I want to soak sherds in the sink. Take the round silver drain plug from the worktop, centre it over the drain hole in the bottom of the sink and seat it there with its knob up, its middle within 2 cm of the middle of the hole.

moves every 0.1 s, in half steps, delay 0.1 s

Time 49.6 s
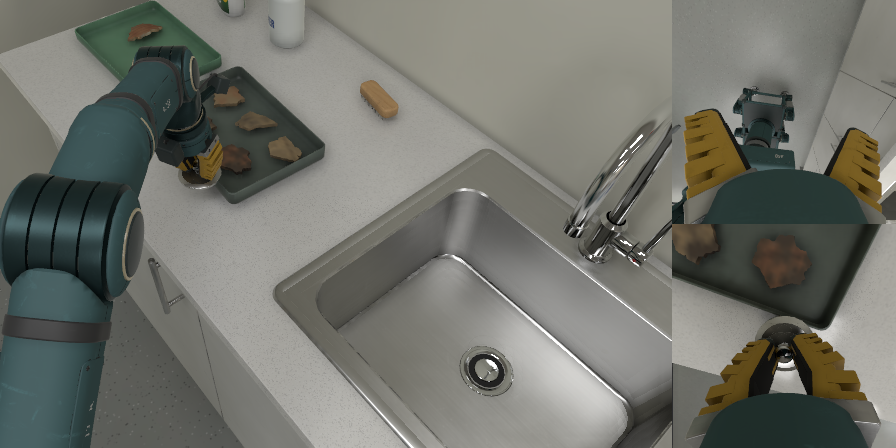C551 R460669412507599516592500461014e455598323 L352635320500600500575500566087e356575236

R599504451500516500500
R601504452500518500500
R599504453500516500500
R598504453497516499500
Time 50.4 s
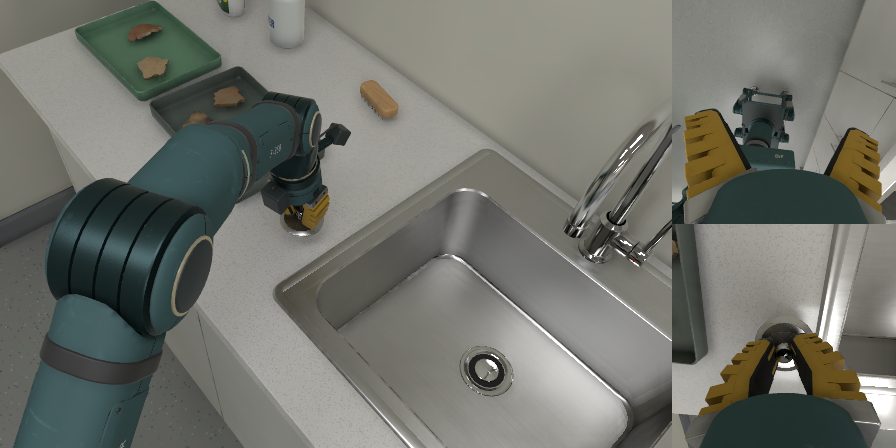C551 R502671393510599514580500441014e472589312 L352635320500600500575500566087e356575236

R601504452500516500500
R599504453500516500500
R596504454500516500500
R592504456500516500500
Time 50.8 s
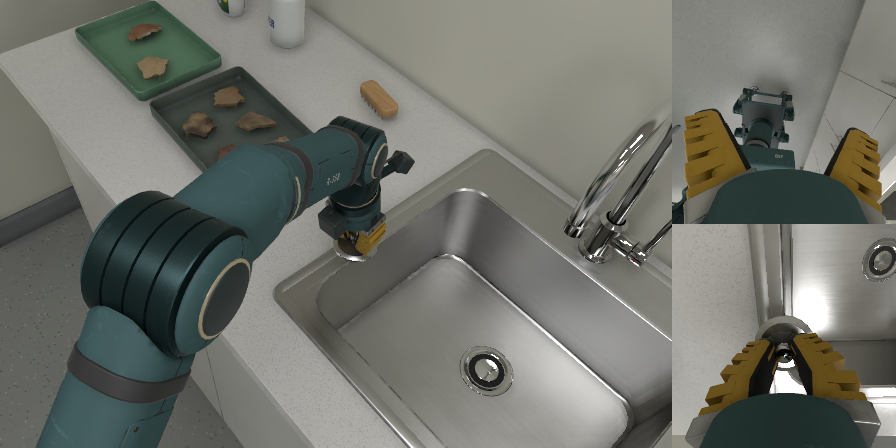C551 R522672383512599513573500432014e479589309 L352635320500600500575500566087e356575236

R577504462500514500500
R563504470499512498500
R534500484
R511500495
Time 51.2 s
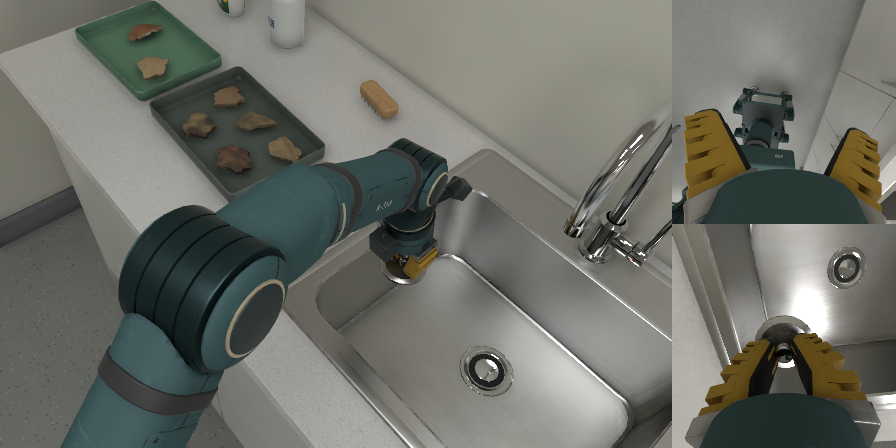C551 R539673375513599511566500425014e485591308 L352635320500600500575500566087e356575236

hold
hold
R512516493
R525534483
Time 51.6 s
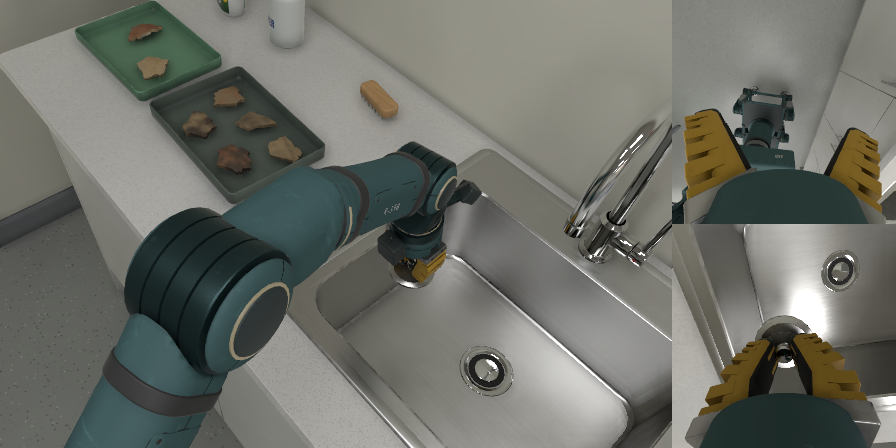C551 R540673374513598511565500424014e485592308 L352635320500600500575500566087e356575236

R541554474
R549562471
R552568470
R555572466
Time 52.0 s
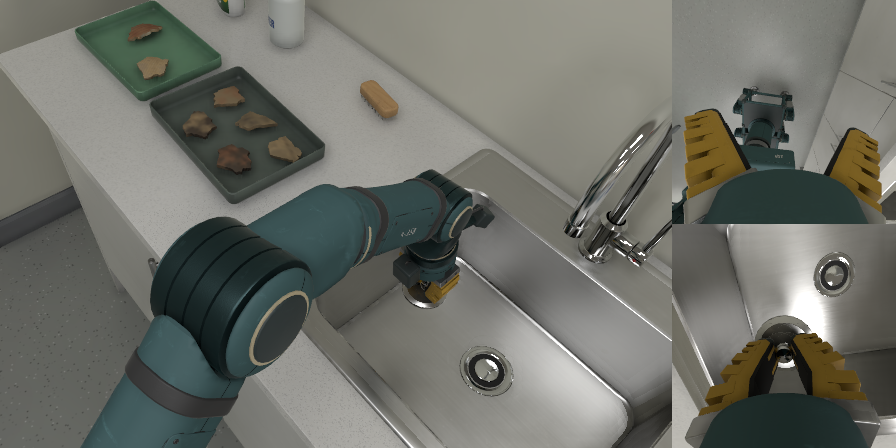C551 R547682370513599511565499424014e490596309 L352635320500600500575500566087e356575236

R559576465e551548498
R562574468e552552496
R568574472e551562498
R569572478e547572504
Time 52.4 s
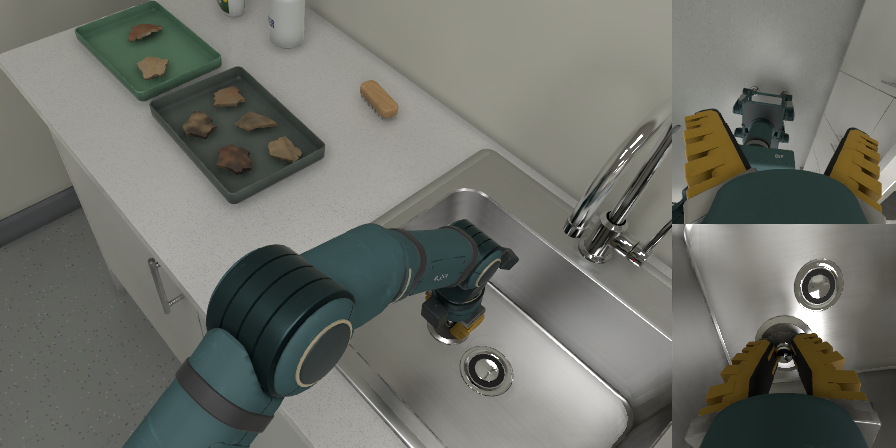C551 R559697363513599511565499424014e499606309 L352635320500600500575500566087e356575236

R572568485
R570564493
R559562497
R543562500
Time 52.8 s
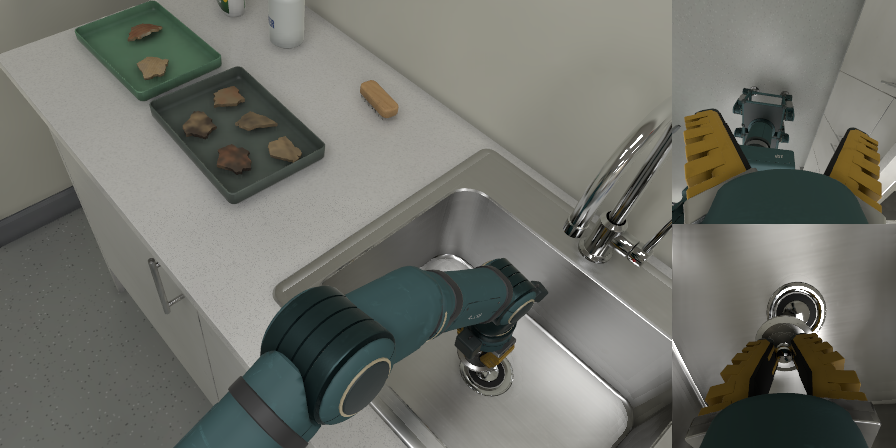C551 R574711360513599511565499424014e509622310 L352635320500600500575500566087e356575236

R522554502
R507546501502500499500
R500532500
R500520500
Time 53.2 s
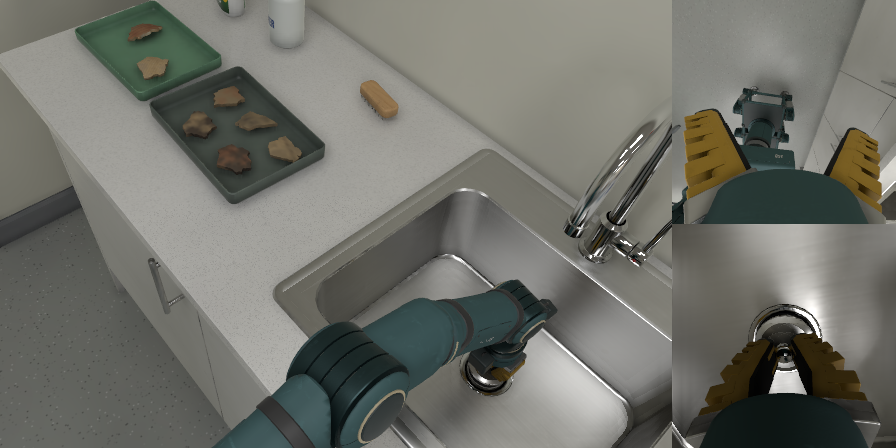C551 R580723360513599511565500424014e513636310 L352635320500600500575500566087e356575236

R500510500
hold
hold
R500506500498500501529
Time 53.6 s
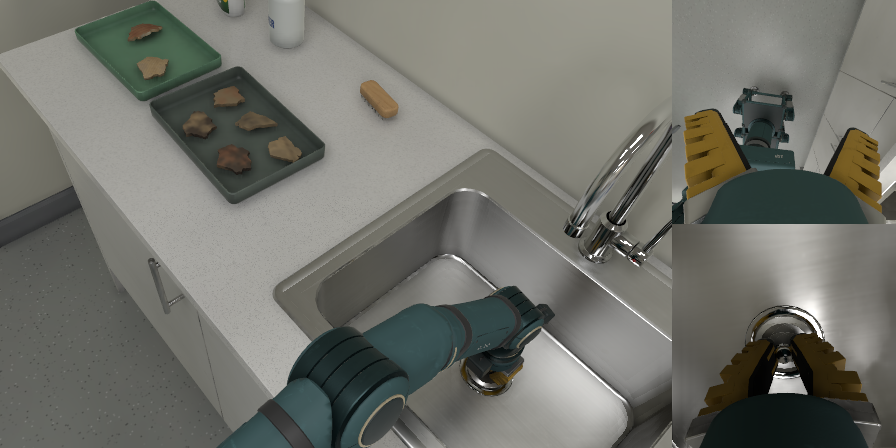C551 R580725360514598512565500424014e513638310 L352635320500600500575500566087e356575236

hold
hold
hold
hold
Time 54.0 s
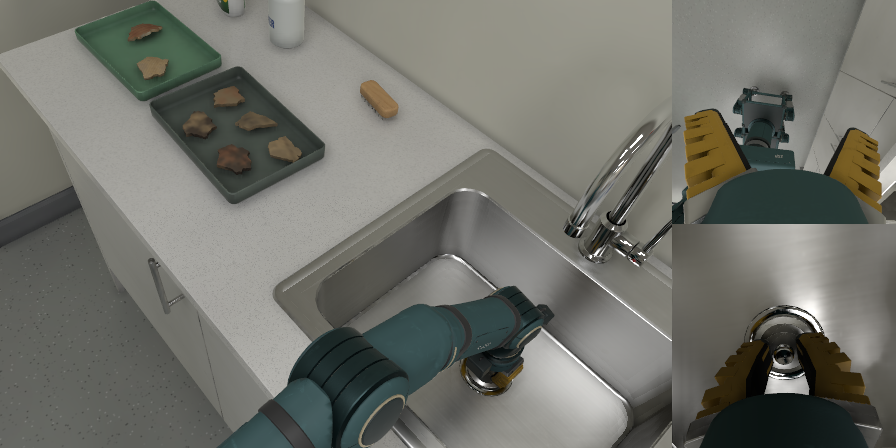C551 R580726360513599511565500424038e513638310 L352635320500600500575500566087e356575236

hold
R500498500
R500482500
R497460499
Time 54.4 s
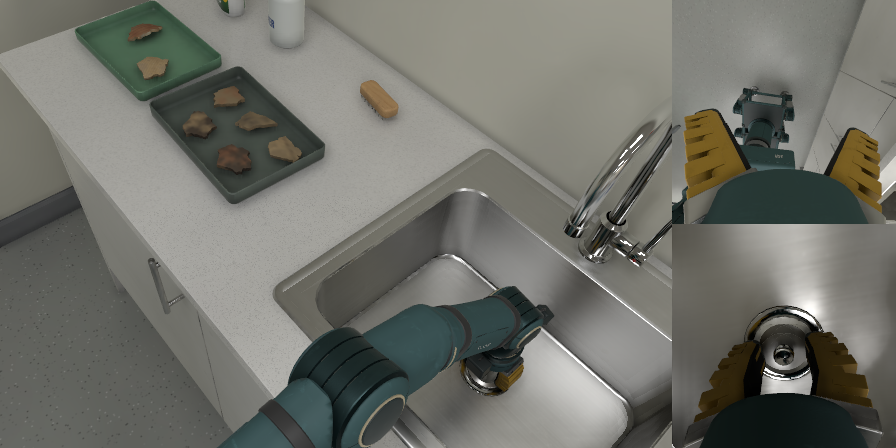C551 R580726360513599511565499424042e513638310 L352635320500600500575500566087e356575236

R491438495
R483426485
R467420472
R454422463
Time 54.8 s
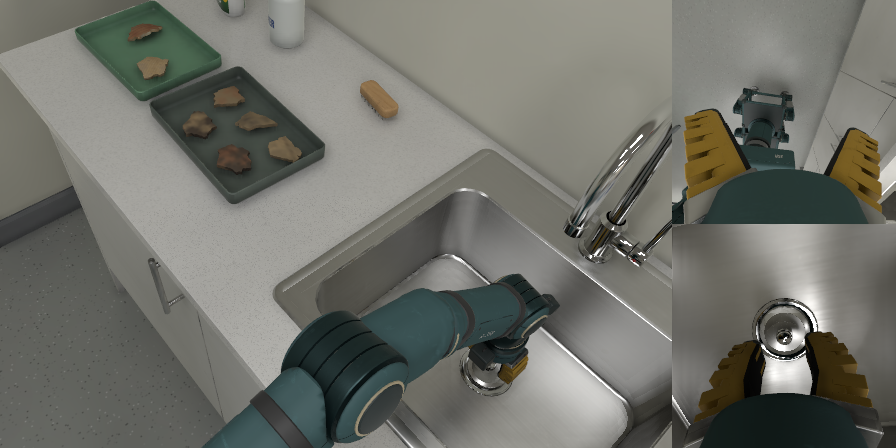C551 R578715358514598511565499424042e511627309 L352635320500600500575500566087e356575236

R448416459
R455414460
R460412467
R464408470
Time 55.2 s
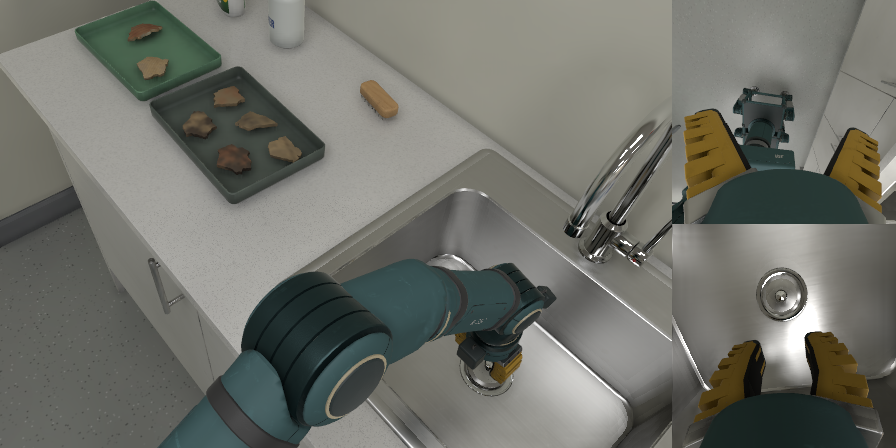C551 R569698350514598511565500424042e504604304 L352635320500600500575500566087e356575236

R466410471
R470414474
R474430478
R481444484
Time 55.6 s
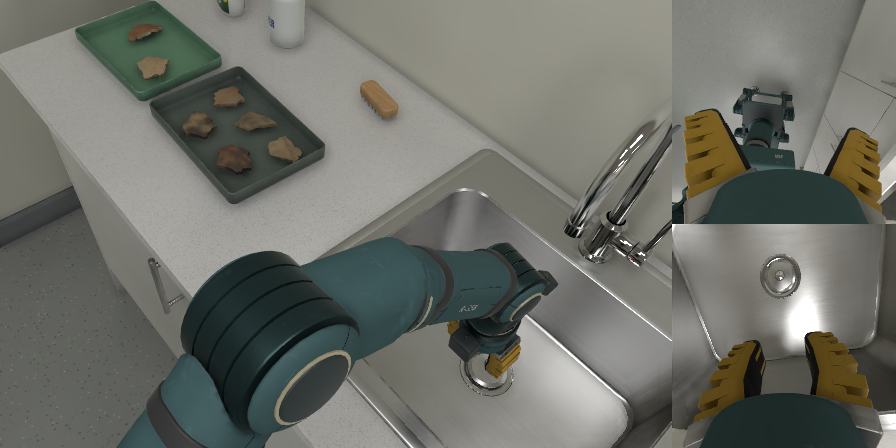C551 R562680344514598511565500424042e496589297 L352635320500600500575500566087e356575236

R488470492
R497488497
hold
hold
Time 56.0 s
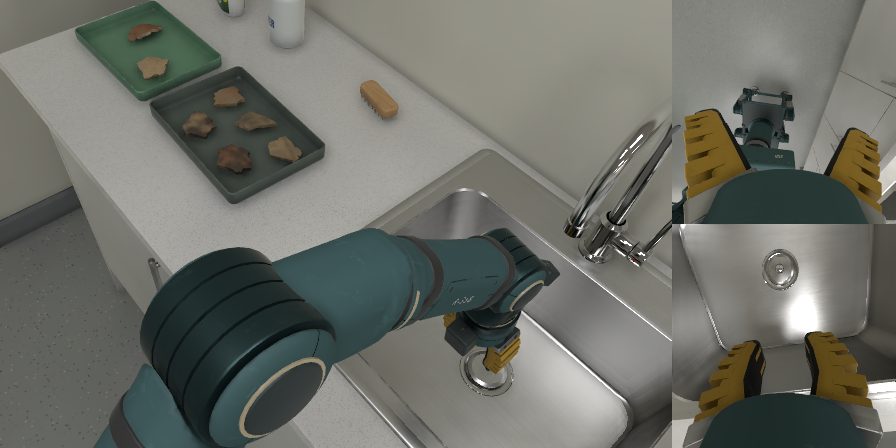C551 R559672342513598511565500424042e492584293 L352635320500600500575500566087e356575236

hold
hold
hold
hold
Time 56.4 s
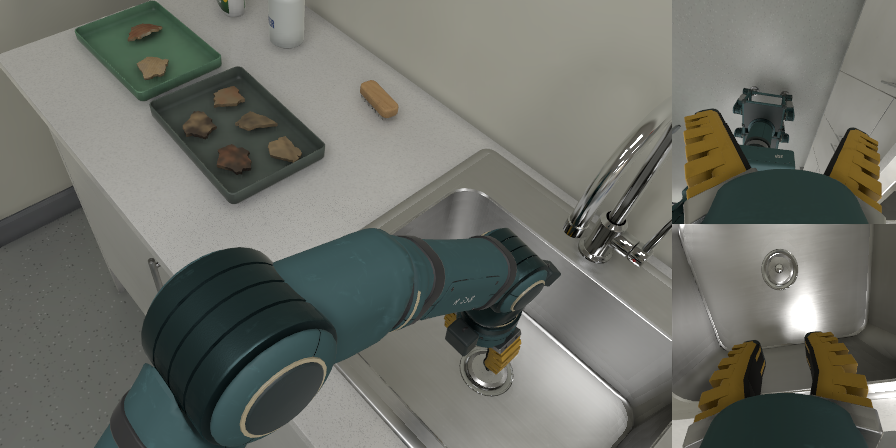C551 R559672342513599511565499424042e492584293 L352635320500600500575500566087e356575236

hold
hold
hold
hold
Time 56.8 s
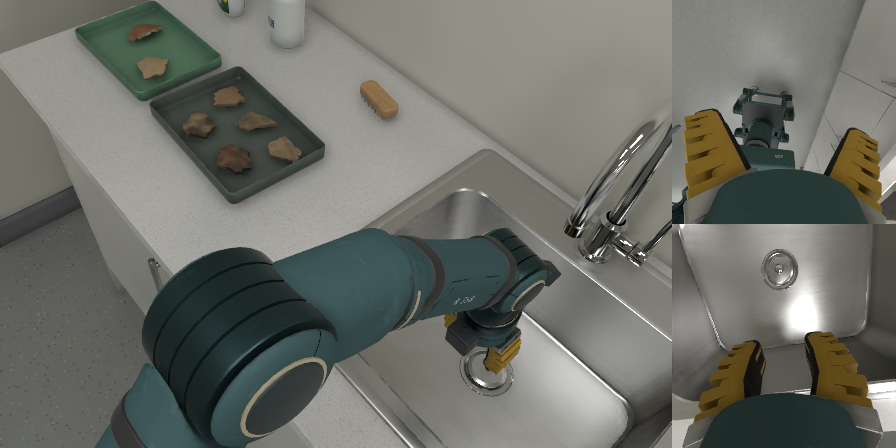C551 R559672342513599511565499424042e493584293 L352635320500600500575500566087e356575236

done
